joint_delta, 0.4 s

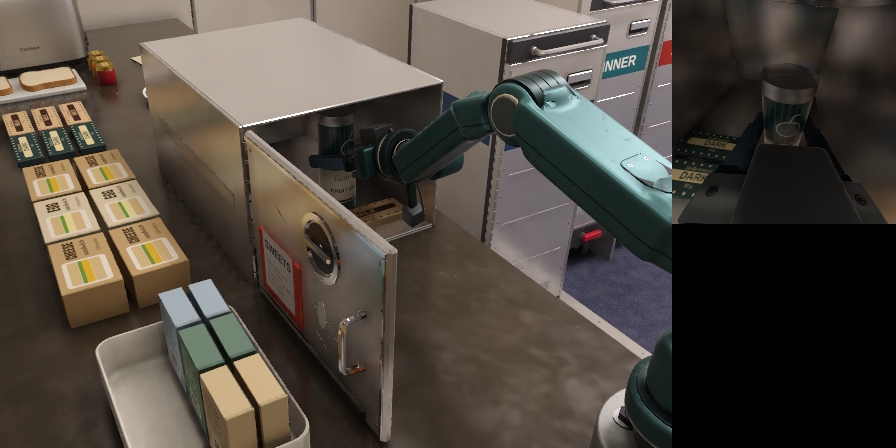R joints -7 64 71 1 -24 -1, 586 30 86, 93 11 -34, 12 -99 0, 53. Camera -224 453 514, 76 -40 -51, -47 -88 -2

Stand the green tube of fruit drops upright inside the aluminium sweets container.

R500507498500494500496
